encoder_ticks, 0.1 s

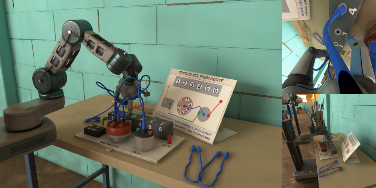R joints -12 82 32 101 -63 56 -168, 499 -157 136, 34 52 -78, -86 52 -3, 9, tips 0 -13 156, 78 0 162, 0 15 157, -97 0 156. Torso joints 575. Base. Camera -398 -1075 529, 71 65 -27, 67 -74 -2
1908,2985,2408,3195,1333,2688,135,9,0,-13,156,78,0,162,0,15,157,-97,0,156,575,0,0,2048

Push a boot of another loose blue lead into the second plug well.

1963,2947,2437,3197,1255,2685,184,0,0,4,146,98,0,155,0,-14,138,-98,0,156,574,0,0,2049
